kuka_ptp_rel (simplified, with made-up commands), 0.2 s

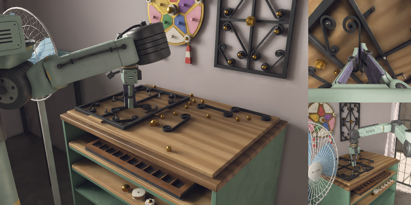R joints 51 105 -94 114 103 -81 96, 673 46 52, 0 0 -100, 57 82 0, 4. Torso joints 617. Base. Camera -83 -759 477, 70 62 -36, 66 -75 -2

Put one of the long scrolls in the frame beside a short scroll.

PTP_REL {A1 -0.11, A2 -0.36, A3 -0.45, A4 0.08, A5 -0.52, A6 0.28, A7 0.16}
GRIP(0.0)
